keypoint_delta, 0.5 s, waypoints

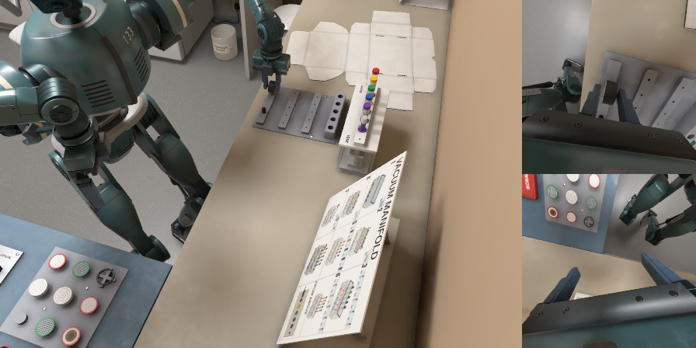R -355 684 529, -1 100 -1, -15 1 99, 110. L -2 938 1090, -1 100 0, 95 1 -31, 30. Base. Camera 992, -3 79 61, 100 4 0

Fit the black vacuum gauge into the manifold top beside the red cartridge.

R500500500 L501494500472501510529501491 B500500500
